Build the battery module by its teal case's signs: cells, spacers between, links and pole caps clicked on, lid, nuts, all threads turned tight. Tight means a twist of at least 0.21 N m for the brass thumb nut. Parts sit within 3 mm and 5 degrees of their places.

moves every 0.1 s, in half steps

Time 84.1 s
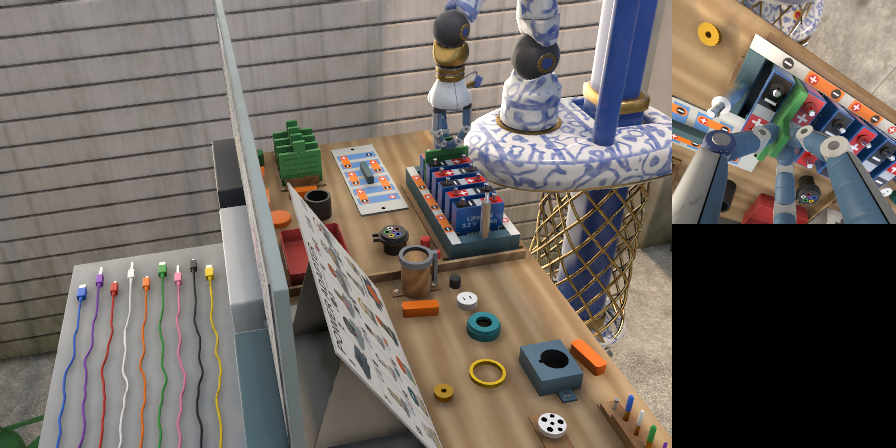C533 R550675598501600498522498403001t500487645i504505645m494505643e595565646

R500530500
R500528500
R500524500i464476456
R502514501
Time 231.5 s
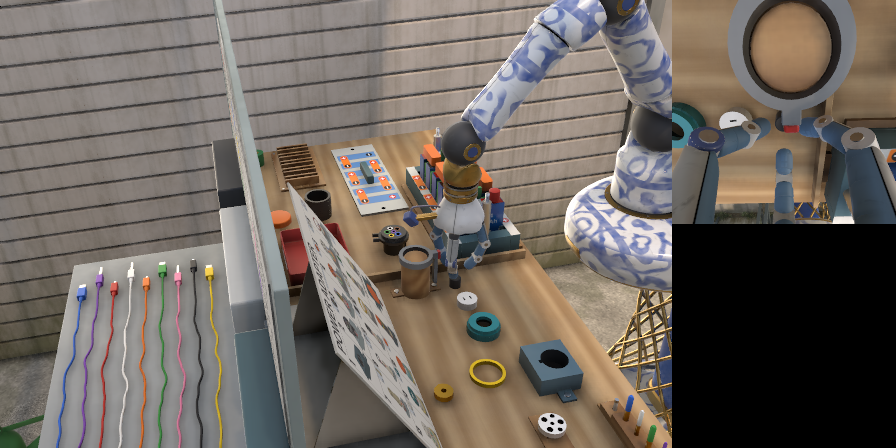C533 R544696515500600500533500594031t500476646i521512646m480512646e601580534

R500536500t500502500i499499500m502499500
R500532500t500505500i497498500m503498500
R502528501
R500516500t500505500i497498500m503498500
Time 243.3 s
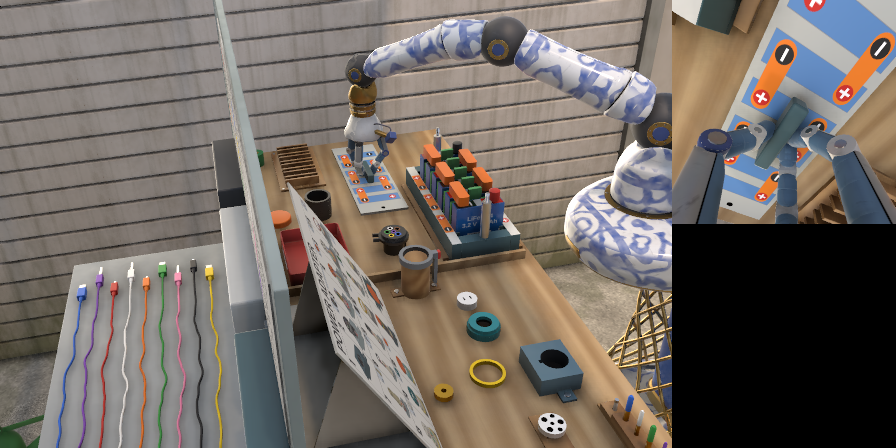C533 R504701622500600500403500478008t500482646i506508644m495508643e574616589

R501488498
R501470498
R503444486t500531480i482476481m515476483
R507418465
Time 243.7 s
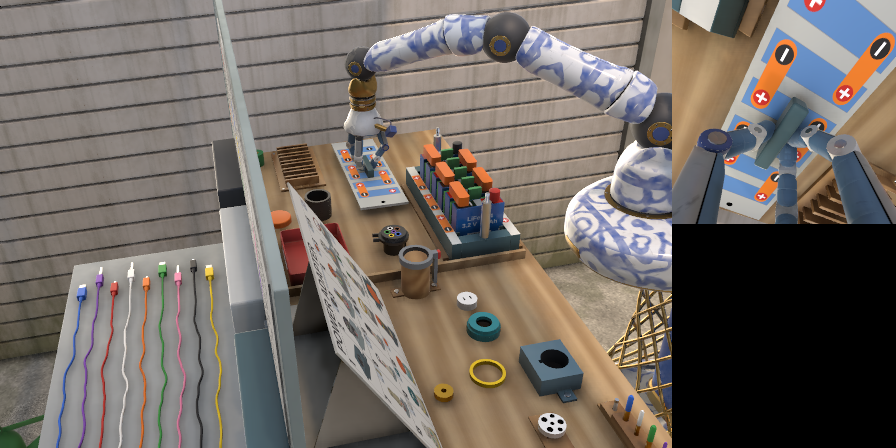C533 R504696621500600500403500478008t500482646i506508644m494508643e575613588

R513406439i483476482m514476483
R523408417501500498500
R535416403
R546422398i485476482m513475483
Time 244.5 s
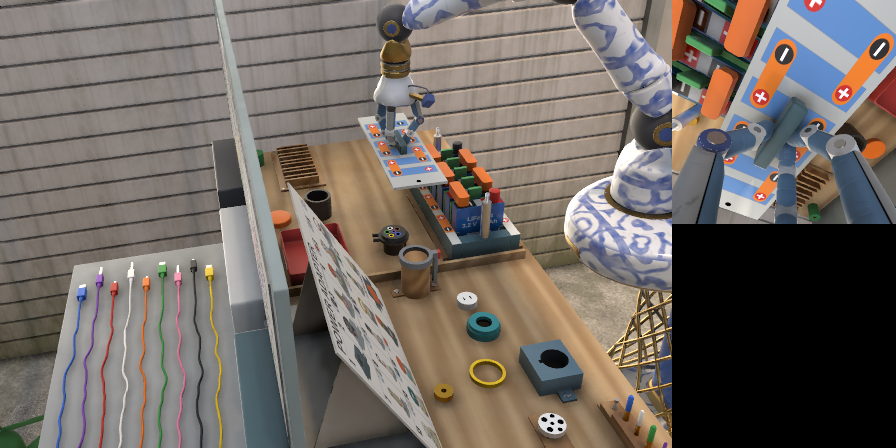C533 R523664586501600501402501479008t500482647i506507644m494507643e598579567

R607460441499500497500i487475484m511475485
R604480455
R585502470i488475484m510475485
R554520483
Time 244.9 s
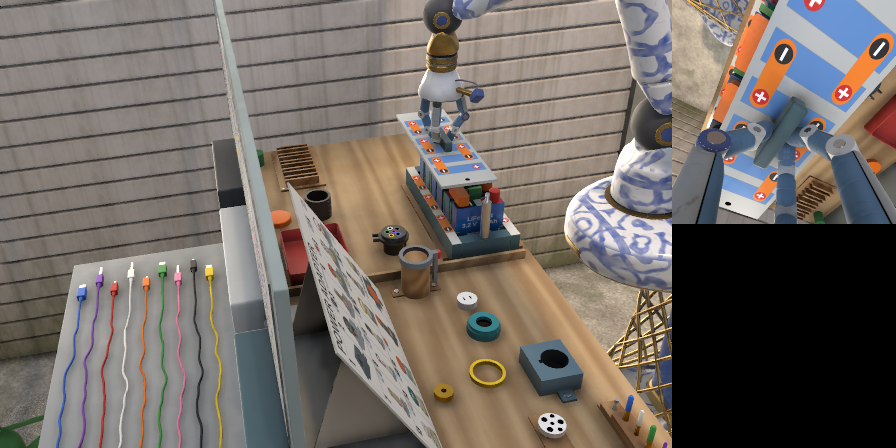C533 R544660576501600501402501479008t500481647i506507644m494507643e618569562

R523524494498500495500
R507514499
hold
hold
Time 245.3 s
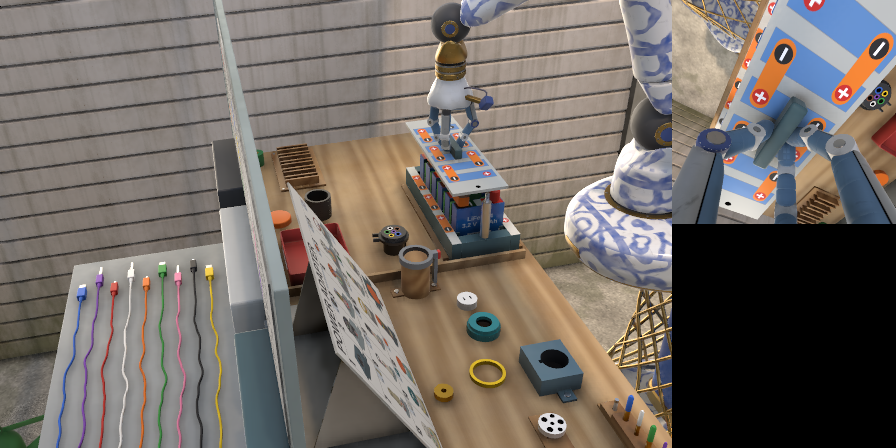C533 R548663575503600500402503479008t500481647i506507644m494507643e619568562

Rt500533478m509475486
R502498501
R506500501
R508502502
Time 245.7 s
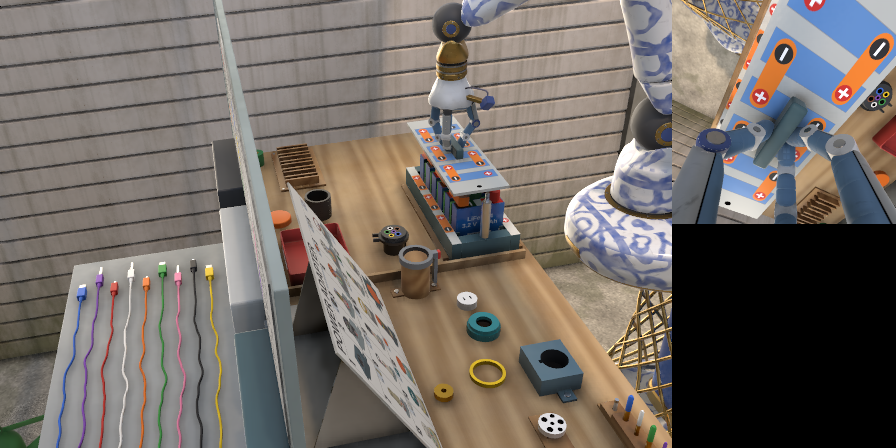C533 R548663575503600500402503479008t500481647i506507644m494507643e619568562

R510502503
R510502503
R511500501
R509502500
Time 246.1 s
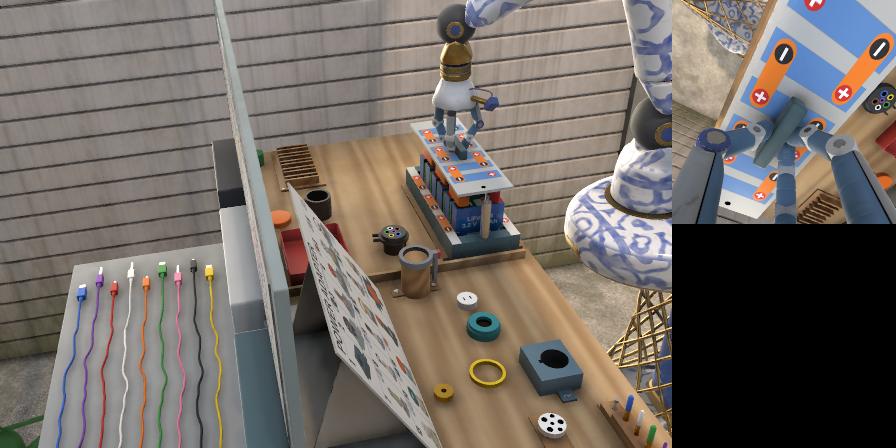C533 R550664576503600500402503479008t500481647i506507644m494507643e620568561

R508502502t501534477
R508502502499498502500
R508502502
R508504502
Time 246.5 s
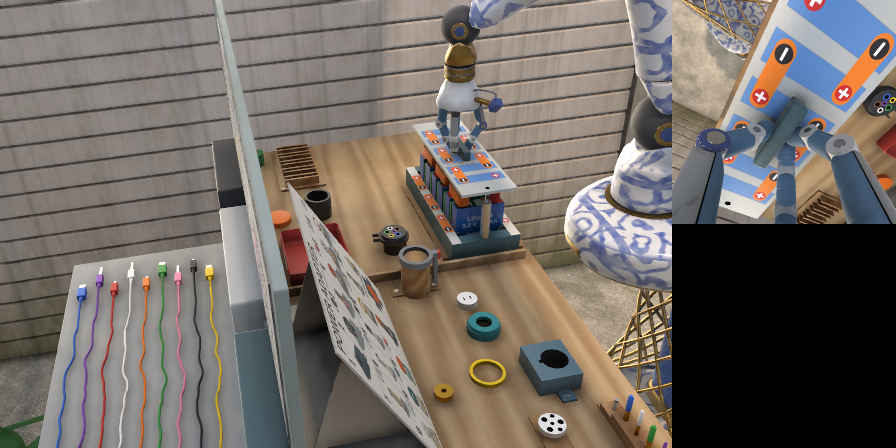C533 R552665576502600499403502478008t500481647i506507644m494507643e622567561

R504506502
R502508501
R501508498
R501508498
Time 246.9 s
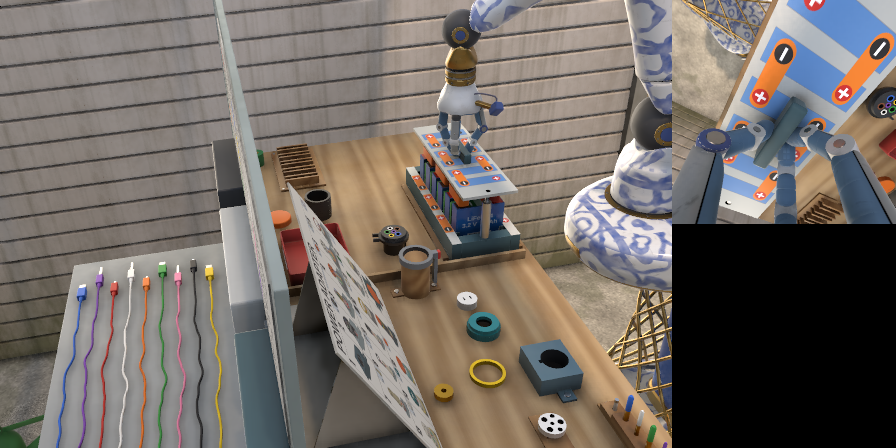C533 R552667576502600499403502478008t500481647i506507644m494507643e621567562

R500508500
R500508500
R502508501
R500508500t501534476i488475485m508475487
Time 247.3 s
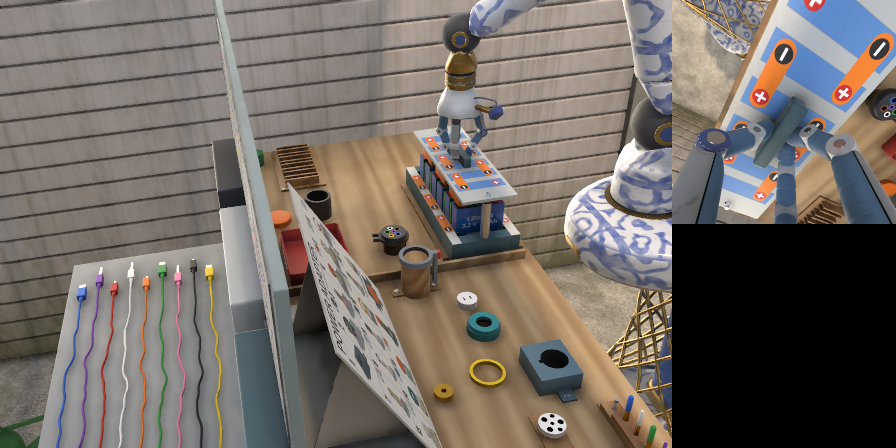C533 R552669576502600500403502478008t500481647i506507644m494507643e620568562

R500508500
R500508500
R502508501
R502506501
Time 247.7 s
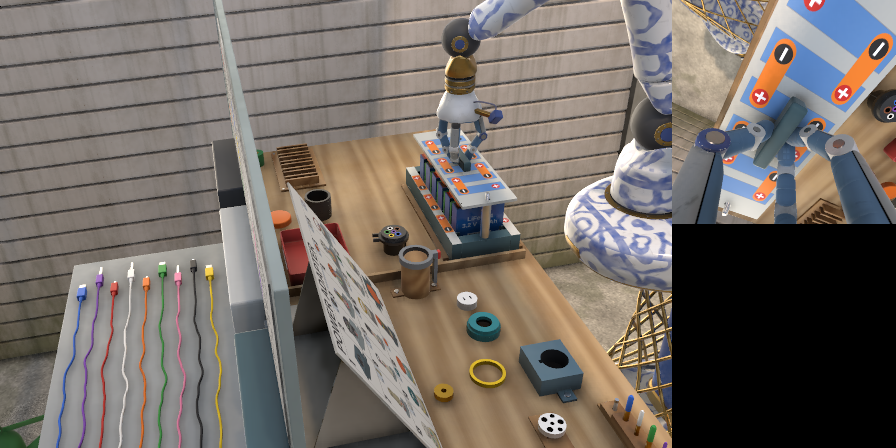C533 R552671576502600500403502478008t500481646i506507645m494507643e619568562

hold
R500498500
hold
hold
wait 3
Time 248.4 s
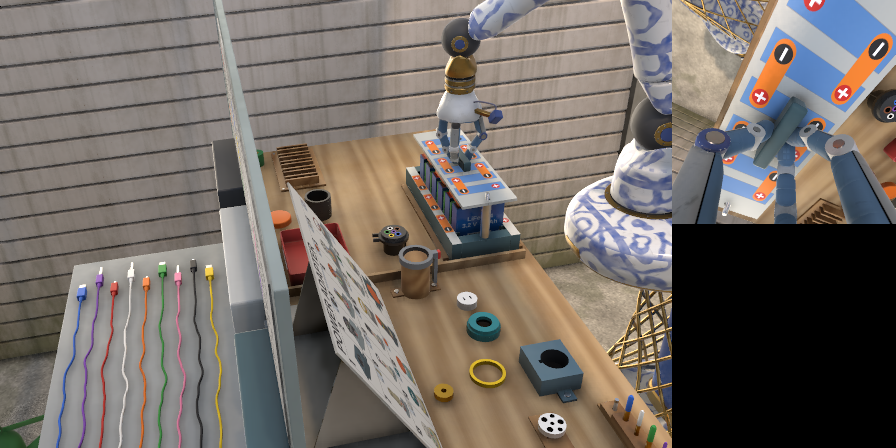C533 R552671576502600500403502478008t500481646i506507645m494507643e619568562

R502500501t500521488i490489492m507488493
Rt500502499i499499499m501499499
Rt500499500i501500500m499500500
Rt500498500i502500500m498500500
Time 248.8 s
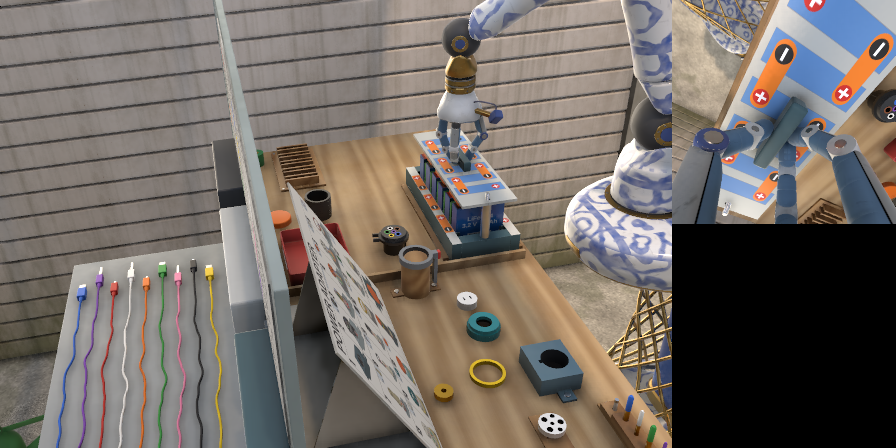C533 R552671576502600500403502478013t500479647i507508645m493508644e619568562

Rt500498500i502500500m498500500
Rt500498500i503500500m497500500
Rt500496500i510503501m491503502
Ri514504501m488503502
Rt500499500i515504501m486503503
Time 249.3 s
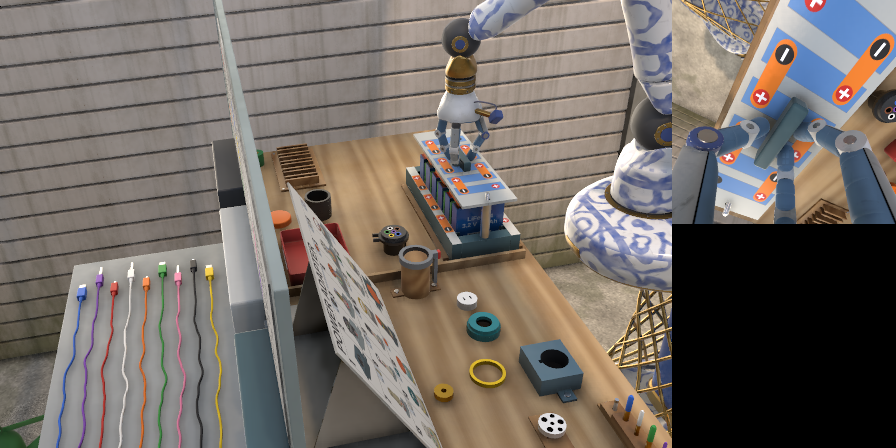C533 R552671576502600500403502478027t500475647i517511646m484511645e619568562

Rt500502500i507502501m494502502
R498498499i501500501m498501501
R498496499m501500500
R500486500
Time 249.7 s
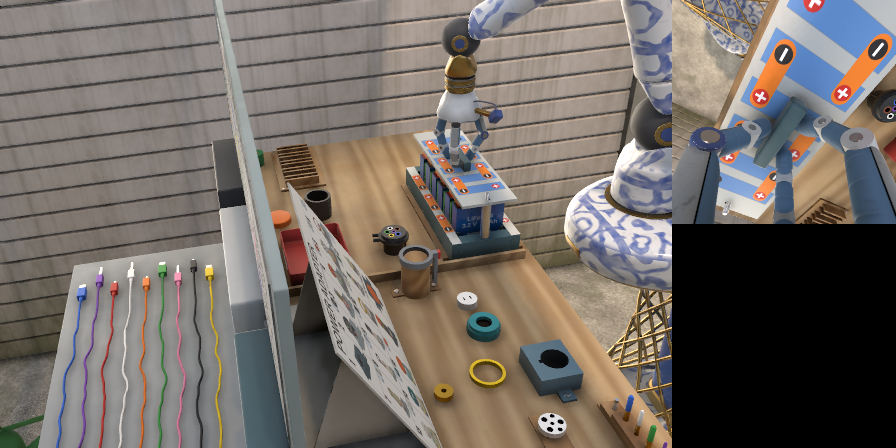C533 R552671576502600500403502478031t500477647i521512647m479512647e619568562

R500470500
R500458513500496500500t500495500i504502500m496502500
R498452539500486500500
R496454572500472500500
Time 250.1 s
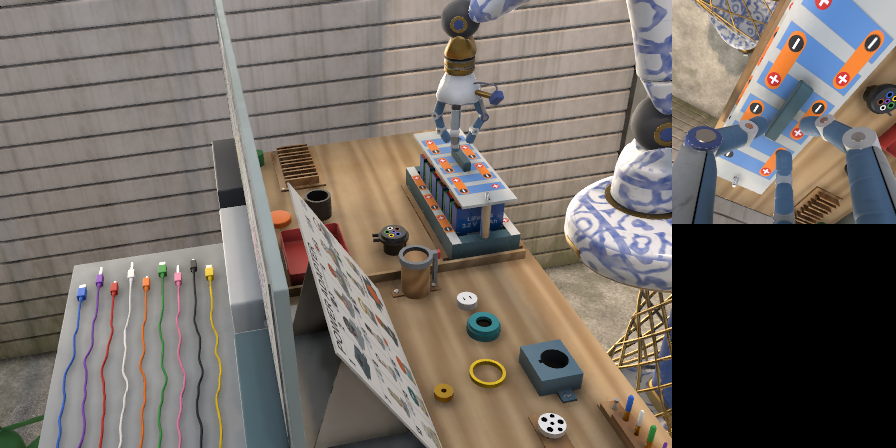C533 R552662582502600500404502471038t500473647i523513647m477513647e622567562

R497468602500456500500
R496484622500446500500
R494496632500440500500
R495510631499438502500
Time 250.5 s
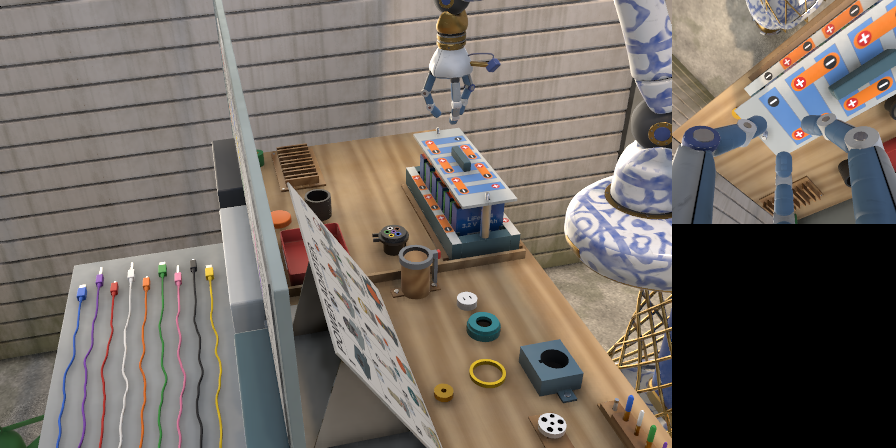C533 R551659607502600499423501436040t500472647i524514647m476514647e618569569

R497526627501438503500
R497546615502438501500
R496572599502438501500
R496594577501438503500
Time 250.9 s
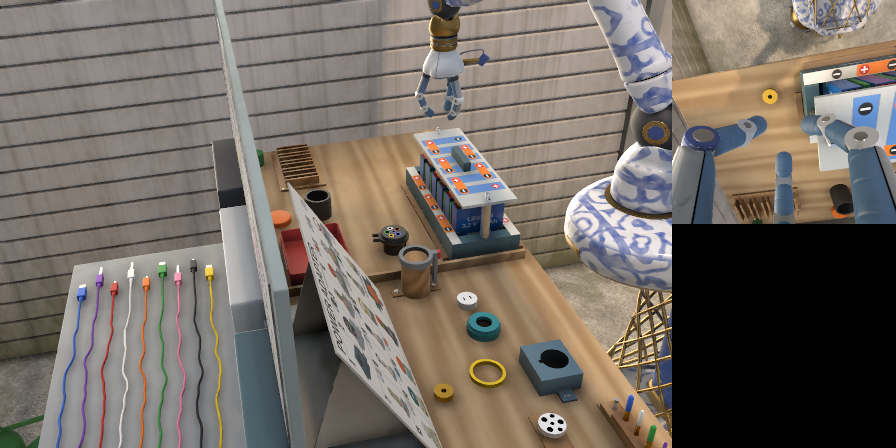C533 R550670630501600499459500409040t500472647i524514647m476514647e609576582

R498604551501440503500
R501596525501450503500
R500572509503464504500
R500544500504478502500
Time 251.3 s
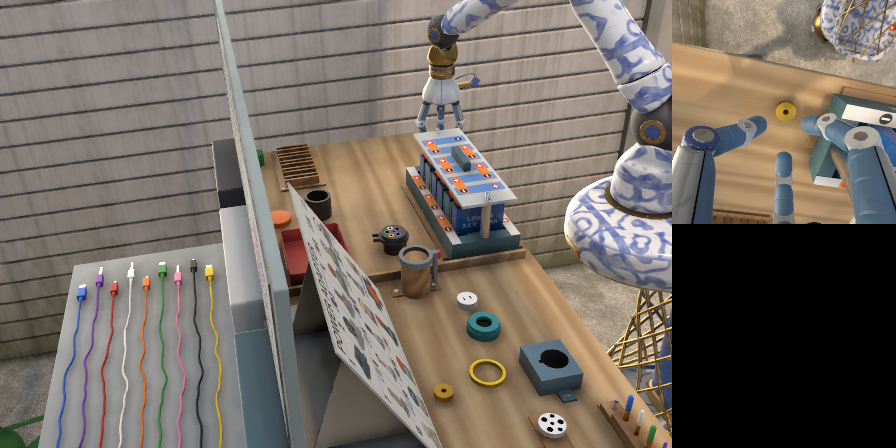C533 R550687635500600500490500400040t500472647i524514647m476514647e604583591

R501520498
R498506499500498500500
hold
hold
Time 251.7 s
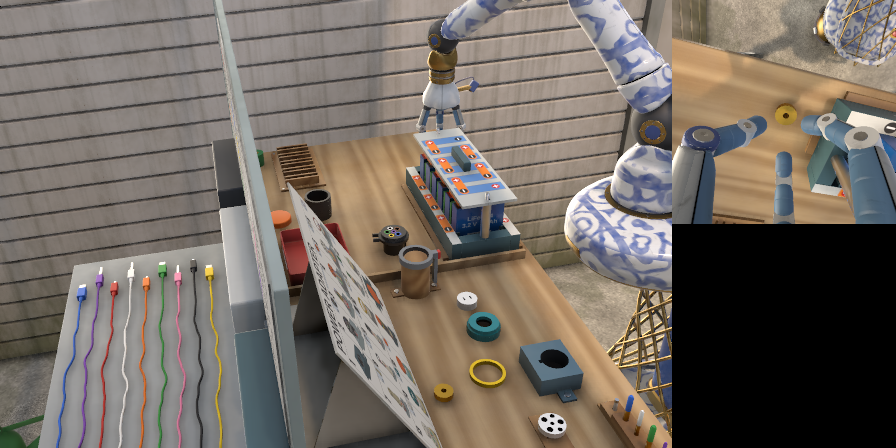C533 R550689635500600500492500400040t500472647i524514647m476514647e603584592

R499514497
R500528496
R500536496
R502538496
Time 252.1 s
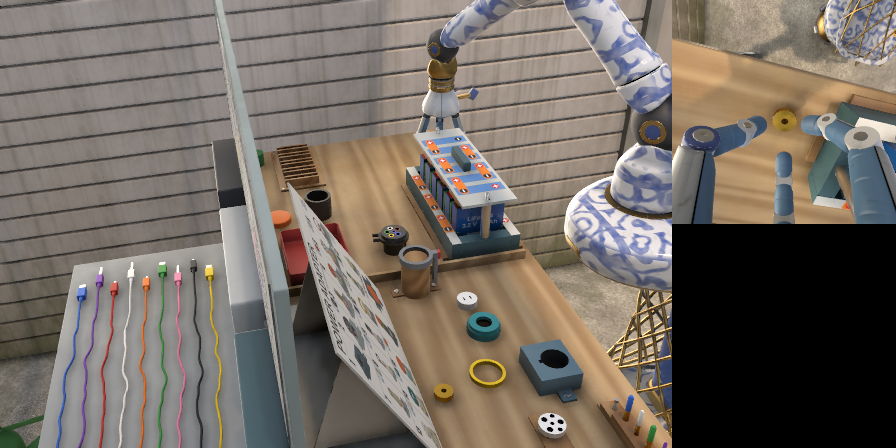C533 R550695635500600500492500400040t500472647i524514647m476514647e601586593

R501536498
R500534500t500503500i497499500m502499500
R501532498t500505500i495498500m504498500
R500528500t500505500
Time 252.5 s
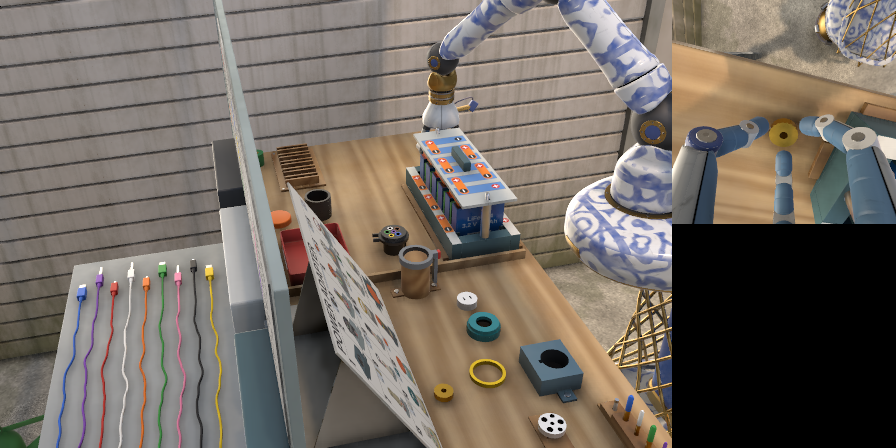C533 R550702635500600500492500400034t500475647i521513647m478513647e599588595

R500516500t500505500i496497500m504498500
R500506500t500505500i496497500m504497500
Rt500505500i496497500m504497500
Rt500501500i495497500m504497500
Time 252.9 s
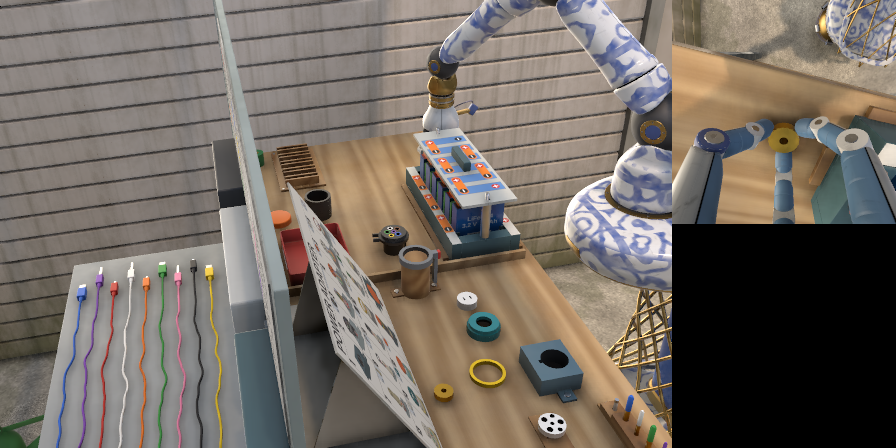C533 R550704635500600500492500400026t500480647i518511647m481511647e598589596

Rt500503499i496498498m504498498
Rt500507496i491495495m509495495
Rt500512494i486492492m514493492
Rt500513494i485491492m515492492
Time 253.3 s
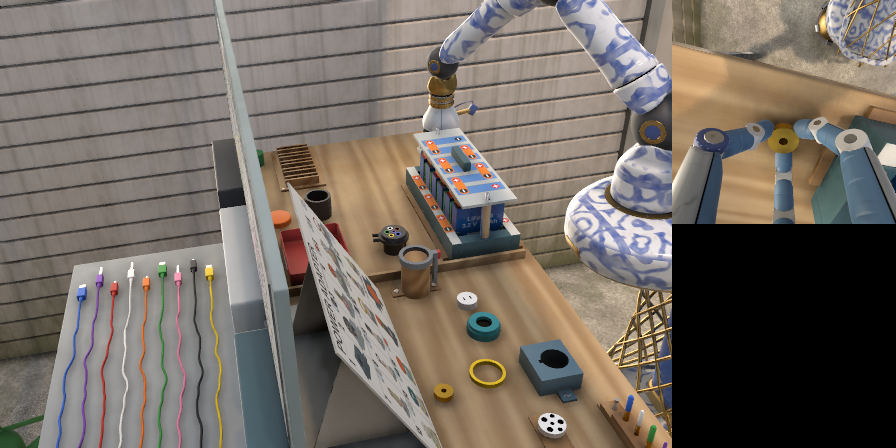C533 R550704635500600500492500400023t500481646i517510646m482510646e598589596

R500496500
R500480500t500511495
R497458501500496500500
R488428496500484500500
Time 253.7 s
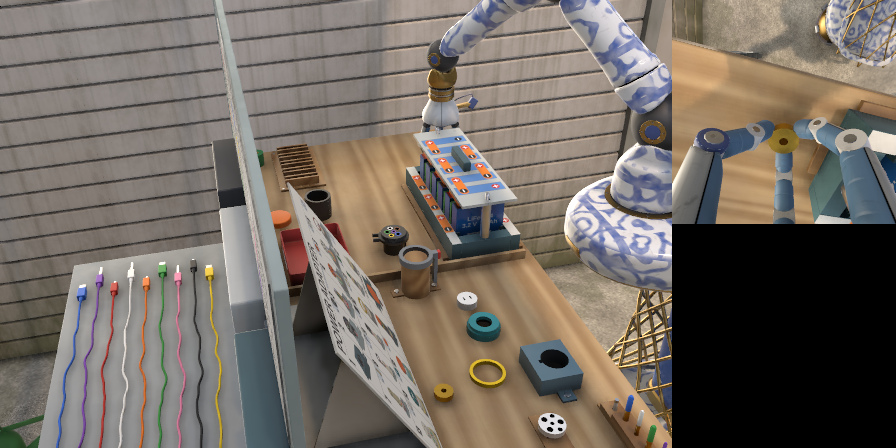C533 R550698635500600500495500400023t500481646i517510646m482510646e600588595

R477404493500472500500
R458392485500458500500
R446392474500446500500
R450404458500442500500
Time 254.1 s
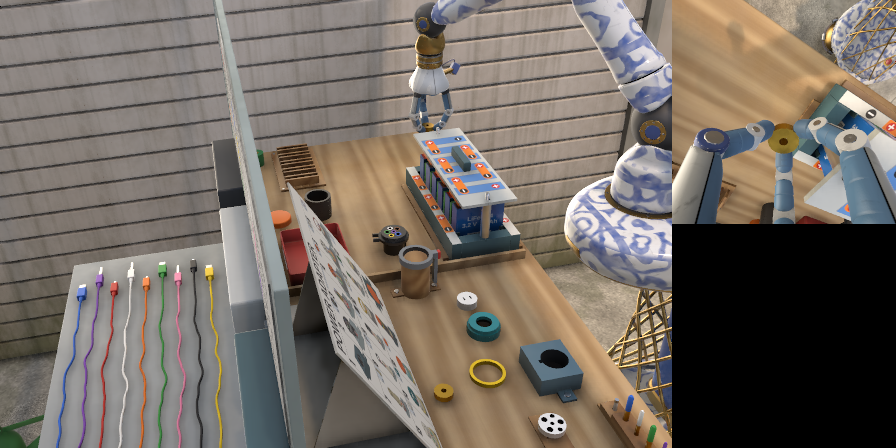C533 R541676630500600501527501404023t500481646i517510646m482510646e604583590

R465418441500442500500
R502436431500442500500
R536456431498446499500
R546482447498460499500
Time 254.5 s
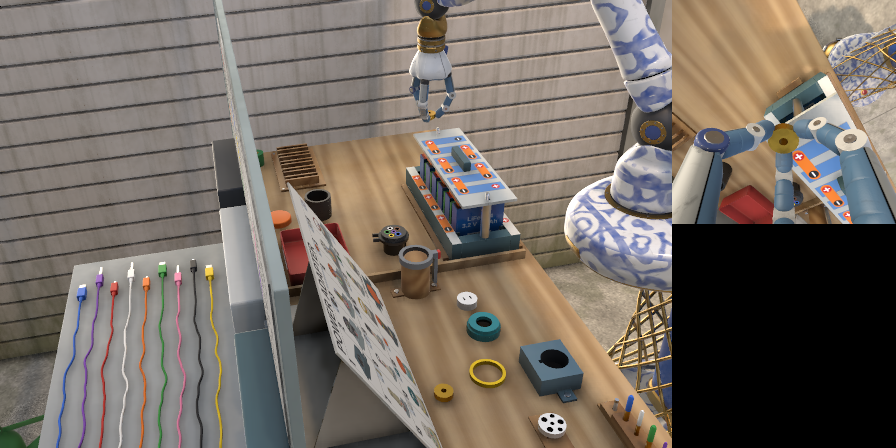C533 R543664616500600501563501422023t500481646i517510646m482510646e610576583

R534502468498474499500
R515508488498488499500
R506504497
hold
R500500500500500500500
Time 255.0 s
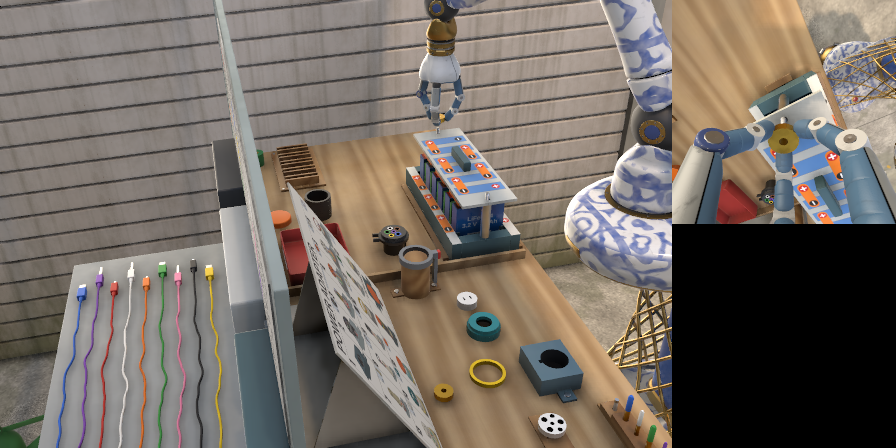C533 R546665614500600500569500428023t500481646i517510646m482510646e614573581

hold
R500504500
R502506501
R501508503
R501508503
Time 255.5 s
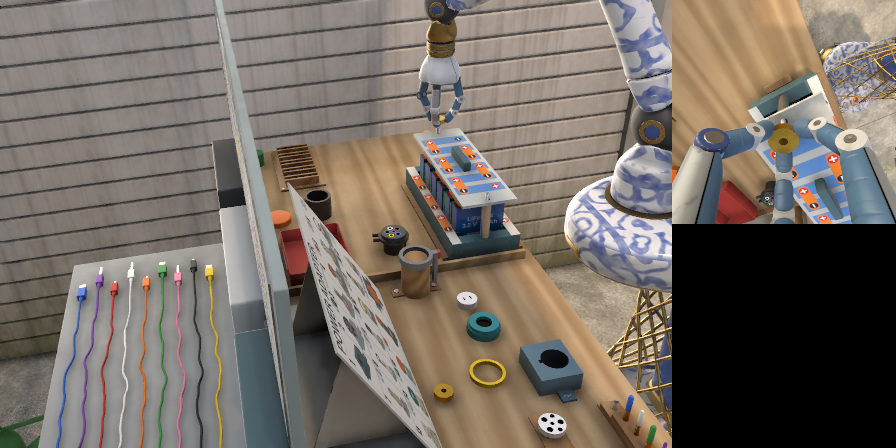C533 R546666614500600500569500428023t500481646i517510646m482510646e614574581

R502510501m514491493
R502510501
R500508500
R500508500
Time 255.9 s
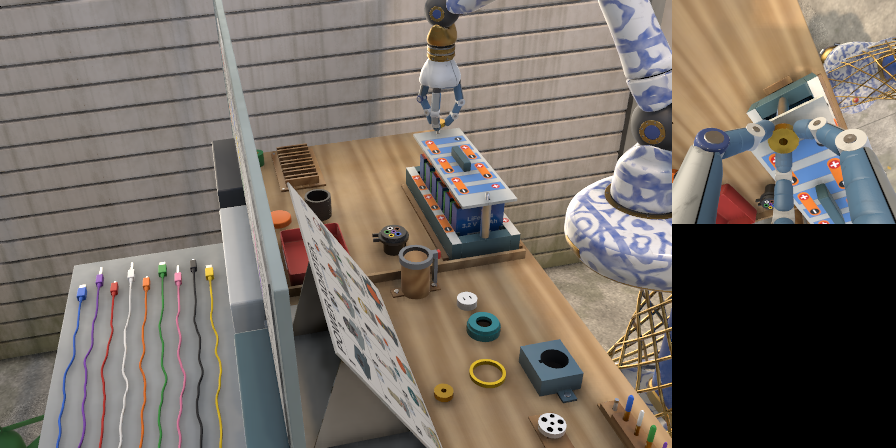C533 R546668614500600500569500428023t500481646i517510646m482510646e613574582

R500508500
R500510500
R500510500
R500508500
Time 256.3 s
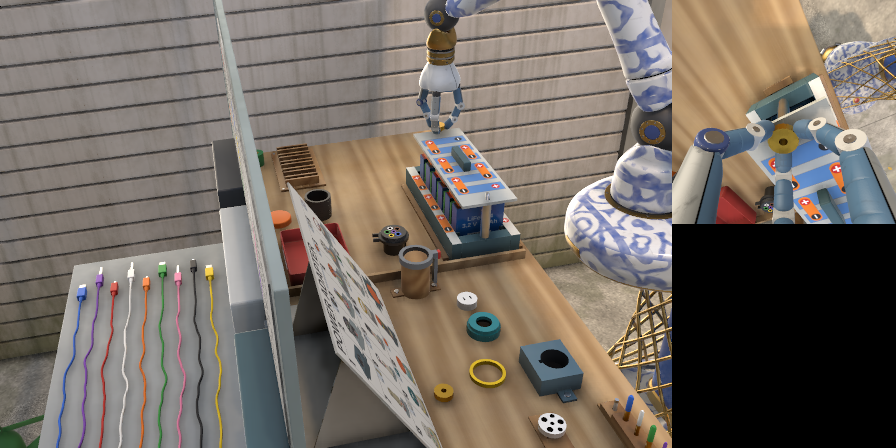C533 R546670614500600500569500428023t500481646i516510646m482510646e613574582

hold
R502502501
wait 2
R502502501500522500500
R502502501500548500500
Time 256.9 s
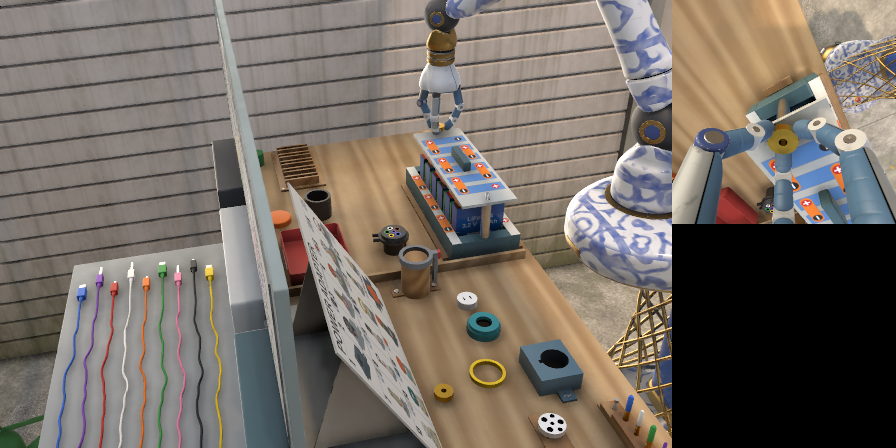C533 R546670614500600500565500424023t500481646i516510646m482510646e613574582

R502502501500576500500
R502502501500596500500
R501502503500606500500
R501502503500608500500
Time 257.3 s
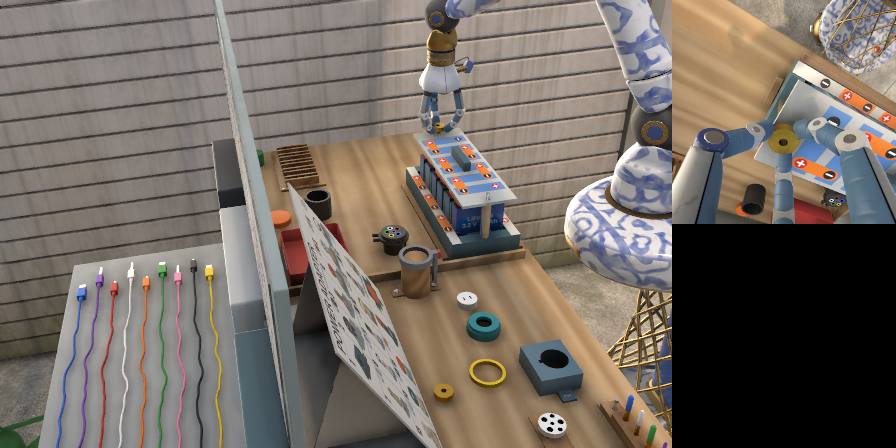C533 R546670614500600500508500400023t500481646i516510646m482510646e611574579

R501502503501608498500
R501502503498608499500
R501502503500606500500
R501502503500608500500
